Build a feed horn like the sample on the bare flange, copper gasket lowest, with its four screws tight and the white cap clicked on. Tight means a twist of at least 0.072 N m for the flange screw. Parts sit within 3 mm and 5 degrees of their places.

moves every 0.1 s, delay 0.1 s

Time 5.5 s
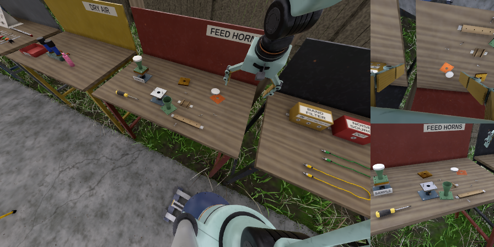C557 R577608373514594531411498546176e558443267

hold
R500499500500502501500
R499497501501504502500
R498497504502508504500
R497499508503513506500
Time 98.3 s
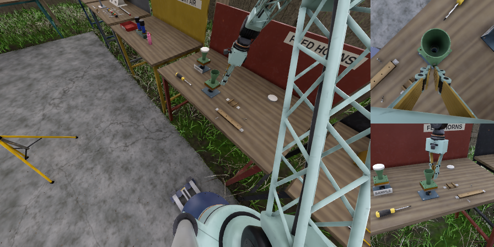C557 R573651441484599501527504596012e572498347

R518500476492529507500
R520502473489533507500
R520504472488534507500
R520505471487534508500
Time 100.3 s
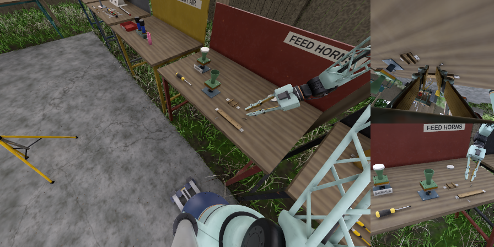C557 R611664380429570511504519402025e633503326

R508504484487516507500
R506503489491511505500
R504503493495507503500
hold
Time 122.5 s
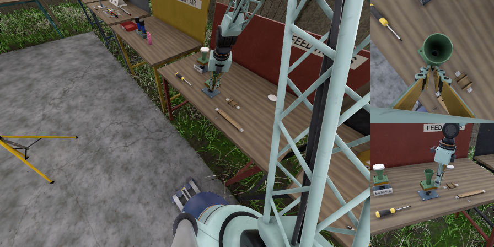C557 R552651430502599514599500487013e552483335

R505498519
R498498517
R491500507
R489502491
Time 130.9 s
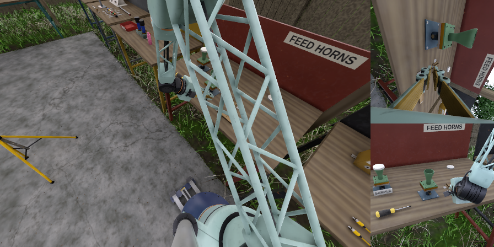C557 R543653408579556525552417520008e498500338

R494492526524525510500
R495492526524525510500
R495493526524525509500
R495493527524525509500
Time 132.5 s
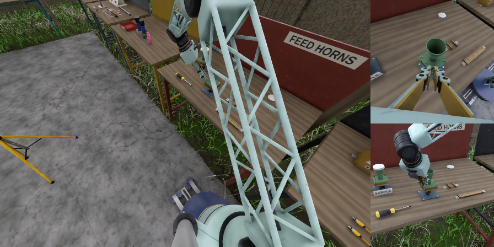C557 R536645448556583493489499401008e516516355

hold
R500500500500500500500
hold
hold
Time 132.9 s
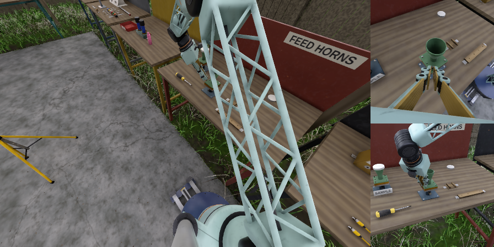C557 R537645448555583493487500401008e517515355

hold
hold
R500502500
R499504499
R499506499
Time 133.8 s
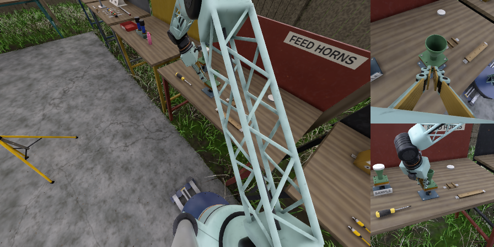C557 R536649448555583493487500401008e516517356

R500506500
R500506501
R500505501
hold
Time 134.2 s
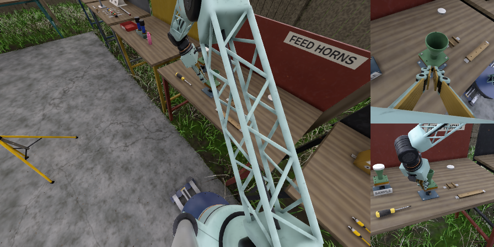C557 R536651448555583493487500401008e516518357

hold
hold
R501500499501500506500
R502500499501500513500
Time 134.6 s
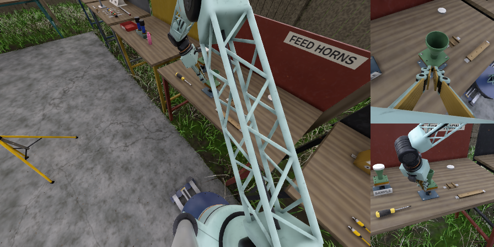C557 R536652448554584493488500401008e516518357

R503498499502500523500
R502497500503500529500
R503495500503501526500
R502496500503501519505
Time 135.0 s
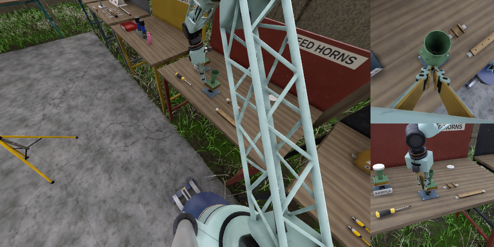C557 R537651448527596496488499401007e529508354

R501498500502500511500
hold
hold
hold
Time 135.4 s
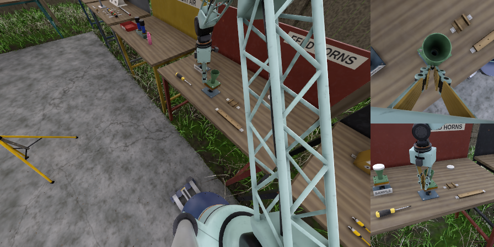C557 R538650448514599499488500401013e538502351

R500502500
R500503500
R500504500
R500503500
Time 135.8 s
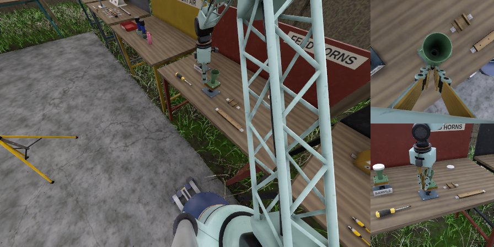C557 R538651448514599498487500401013e538503351

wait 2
R499500500
R499499499
R499498496
R501498492
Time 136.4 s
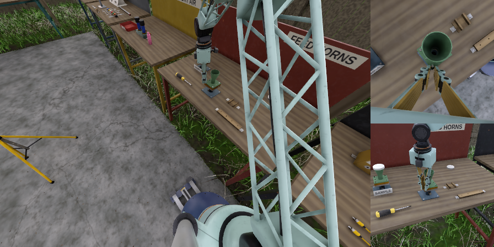C557 R538651448514599498487500401013e538503351

R510498492
R519498493
R517498502
R508499510
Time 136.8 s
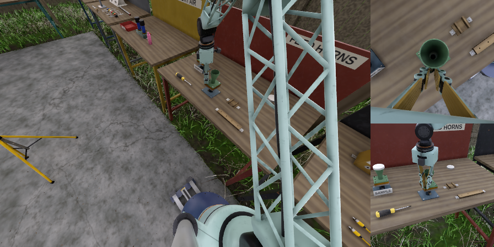C557 R542650447514599500488501401015e540500349

R492502512
R481504507
R483503498
R493501489
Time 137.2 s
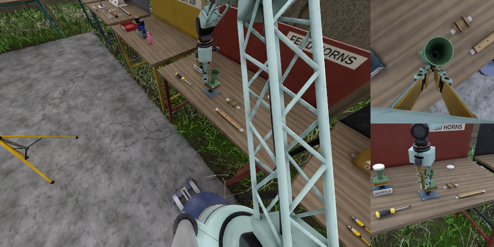C557 R538651449514599497488499401015e539504352

R509498487
R519497493
R517499502
R507500511
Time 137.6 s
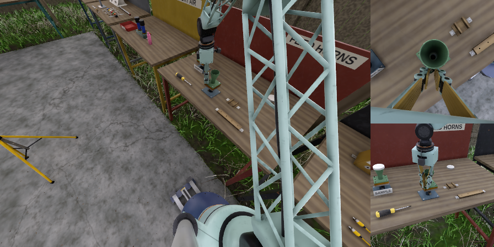C557 R542650447514599500488501401015e540500349

R492502512
R481503507
R483503498
R493501489
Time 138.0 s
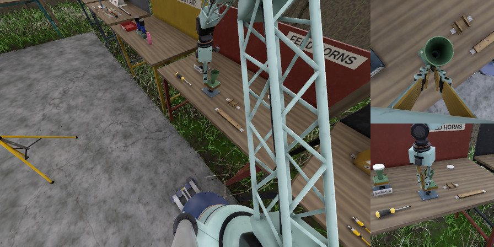C557 R538651449514599497488499401015e539504352

R509498487
R519496493
R517498502
R507500511
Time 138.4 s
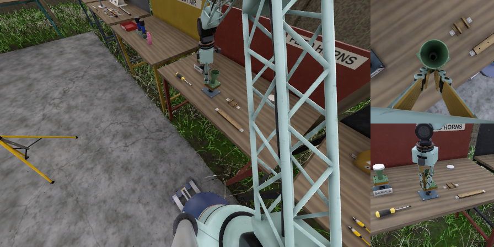C557 R542650447514599500488501401015e540500349

R491502512
R481504507
R482503498
R493501489
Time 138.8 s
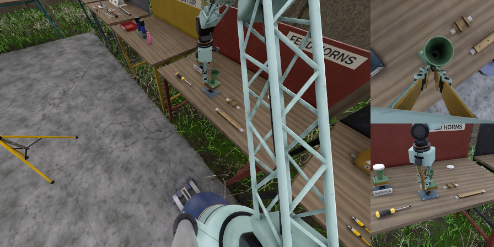C557 R538651449514599497487499401015e539504352

R509497487
R519496493
R517499502
R508500510
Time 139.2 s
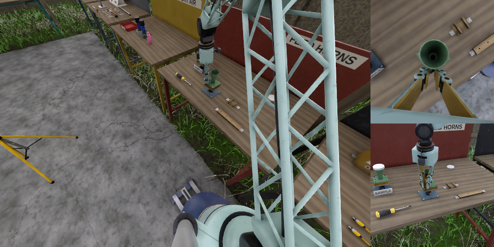C557 R542650447514599500488502401015e540500349

R503500511
hold
hold
hold
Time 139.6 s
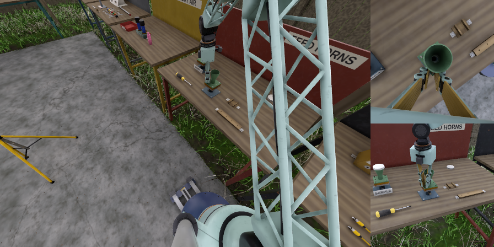C557 R543650449514599497488499401016e541503352

R489502506
R480503506502500500507
R482503498
R494501489
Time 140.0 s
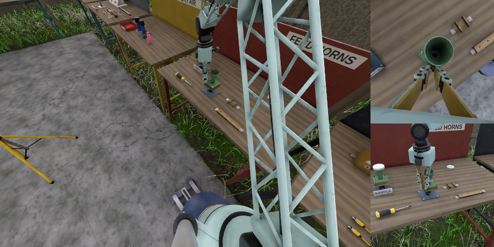C557 R539651449514599497487499401015e539504352

R509498487
R519496493
R516498502
R507500511
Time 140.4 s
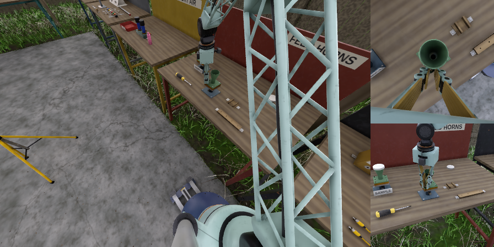C557 R542650446513599501488502401015e540499349

R491502513
R481504507500500499500
R483504498
R493503489
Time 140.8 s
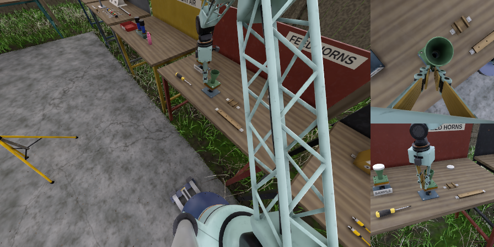C557 R539651449514599496487498401015e539505353

R509499487
R519496493
R517498502
R507499511
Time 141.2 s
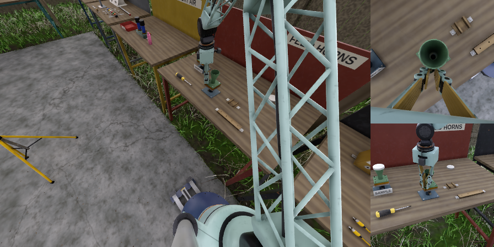C557 R542650447513599500488502401015e540500349

R491502512
R481504507
R483503498
R494500489
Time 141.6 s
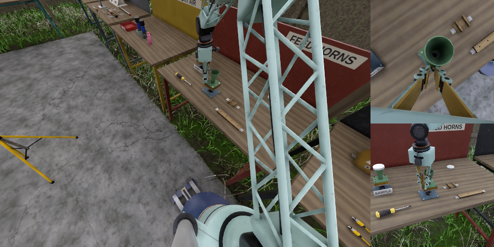C557 R539651449514599497487499401015e539505353

R509498488
R519497493
R517498502
R507500510
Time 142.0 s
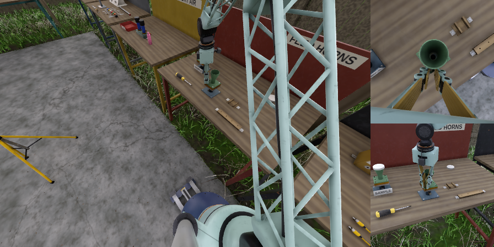C557 R542650447513599500488502401015e540500349

R491502512
R481503507
R485500502
R495497493
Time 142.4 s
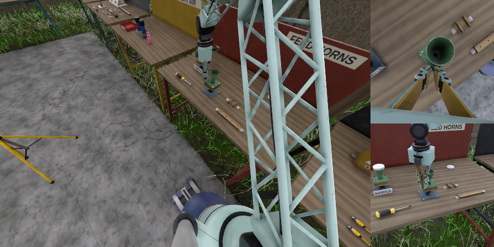C557 R539650450514599497487499401013e539504352

R499496489
R499498488
R499504493
R500506498
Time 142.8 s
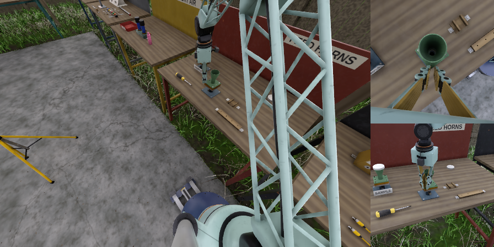C557 R538650445514599499488500401013e538500349

hold
R500502500
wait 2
R500499500
R500496501
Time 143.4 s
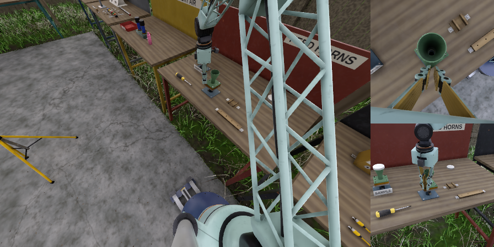C557 R538650445514599498487500401013e538501350

R501496505
R501499509
R500504507
R499507502
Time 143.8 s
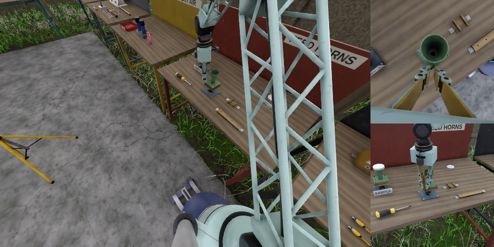C557 R538649447514599498488500401013e538501350

R498505497
R500501493
R510497493
R519497494
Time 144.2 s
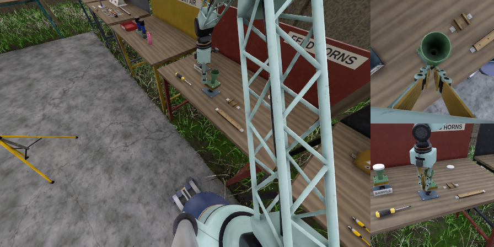C557 R538651447514599499488500401015e538502350

R517498502
R507499509
R491502511
R481504506
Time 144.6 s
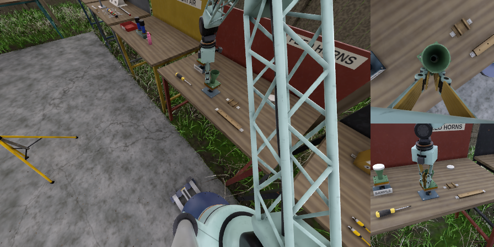C557 R543650448513599499488500401014e541502351

R483503498
R494502490
R509499489
R519497494
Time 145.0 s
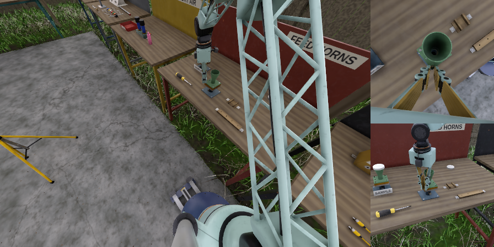C557 R538651447514599498487500401014e538502351

R517498502
R507500509
R492503511
R481504505
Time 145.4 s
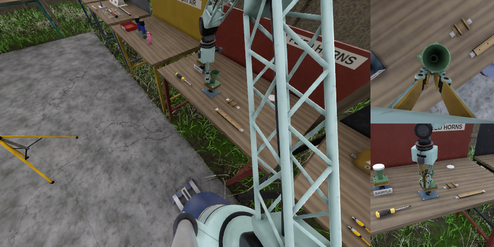C557 R543650448513599499488500401014e541502351

R483505497
R493503488
R509500488
R519498494
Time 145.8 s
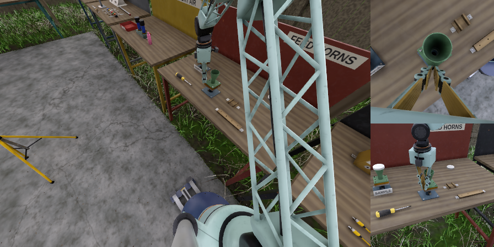C557 R538651447514599498488500401013e538502351

R517498502
R507501509
R491503511
R481503505
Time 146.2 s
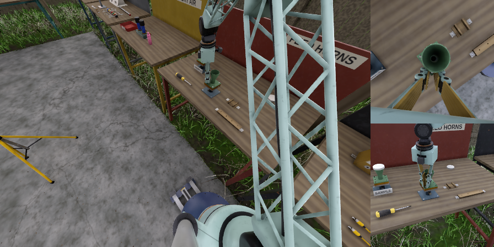C557 R543650448513599498488500401014e541502351

R483503499
R494502491
R509499490
R519496494
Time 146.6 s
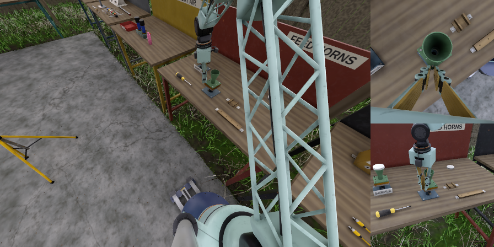C557 R538651447514599498487500401014e538503351

R517498501
R507501509
R491503511
R481503505
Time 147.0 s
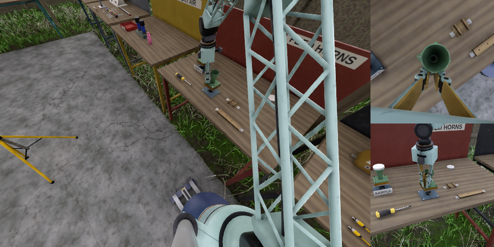C557 R543650448513599498488500401013e541502351

R483503499
R494502490
R509499489
R519496494
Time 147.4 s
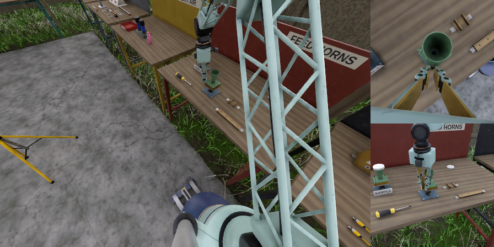C557 R538651447514599498487500401014e538503351

R517498502
R507501511
R491503511
R481503505
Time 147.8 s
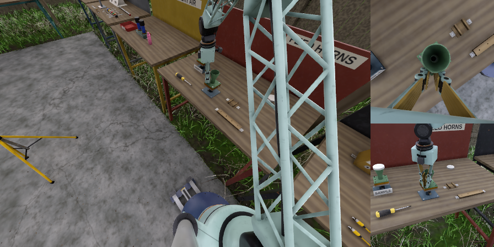C557 R543650448513599498488500401014e541502351

R484504500
R492503495
hold
hold
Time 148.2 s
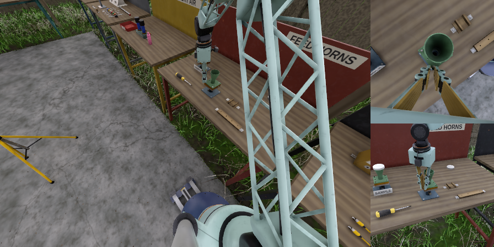C557 R538651448514599498487500401013e538503352

R500499500
hold
hold
R497499501500497500500
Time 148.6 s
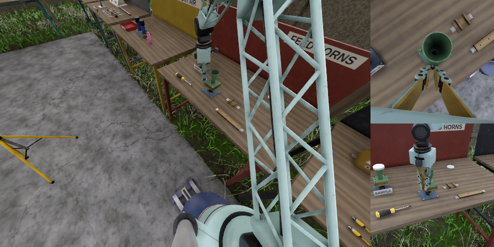C557 R538651448514599498488500401013e538503351

R494498503499492500500
R489497507498486501500
R485498510497481502540
R479498514497474502540
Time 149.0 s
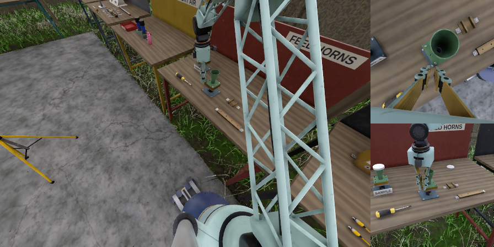C557 R534650450513599498503498400013e536504352

R476499518497468502540
R474501522497464503530
R473503523497463503500
R471504524498462503500
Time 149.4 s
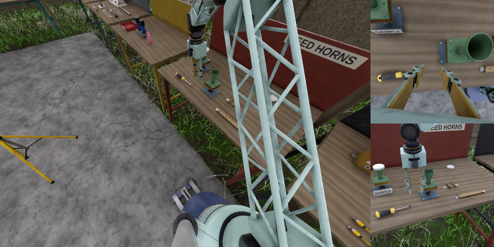C557 R524650458510599498551493414056e532510355

R472505525498461504500
R474506525499461504500
R474507525500462504500
R473507525500462504500
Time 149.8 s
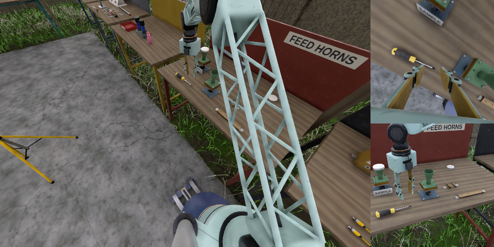C557 R511652469506600499590494457056e527522361

R473508526501461504500
R474509526502461503500
R474507525502462503500
R475508525503464504500
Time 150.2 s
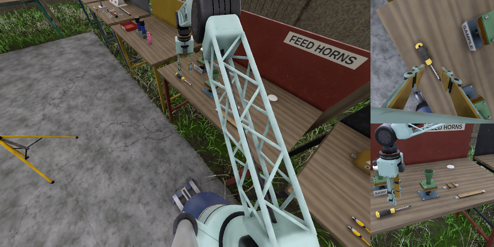C557 R500655480502600501599498515056e522536368

R478508523504466504500
R481506519504471503500
R484506516503477502500
R490504512503485502500
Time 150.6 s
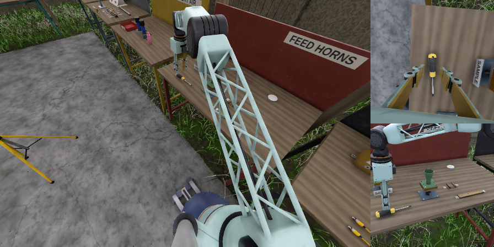C557 R490657489497600503580500560056e519551372

R494503508502491501500
R497500503502495501500
hold
R501499500
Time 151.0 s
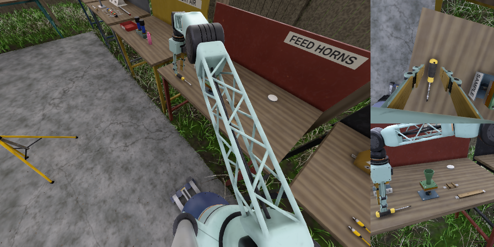C557 R488659491496600505572500570056e518557373

hold
hold
hold
hold
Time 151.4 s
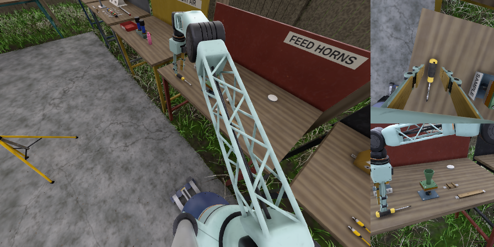C557 R488658492495600505572500569056e518556373

hold
R500505500500501500492
R501512500
R501521499
R502525499500501500500
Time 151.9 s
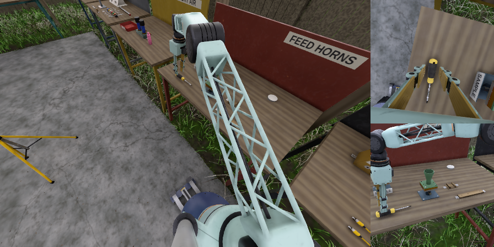C557 R488662492495600505573500569048e518556374

R501524500
R500518500500501500500
R500510500
R500506500
